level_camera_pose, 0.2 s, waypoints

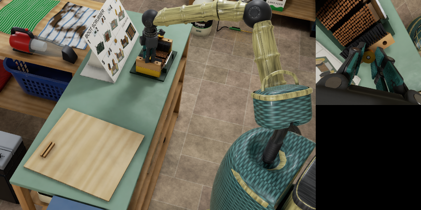R 26 1294 1476, 0 100 0, 33 0 -94, 25. Camera 1417, 4 75 66, 100 -5 0
R507824619500600500533500406025

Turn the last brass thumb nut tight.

R507824619500600500491500400000
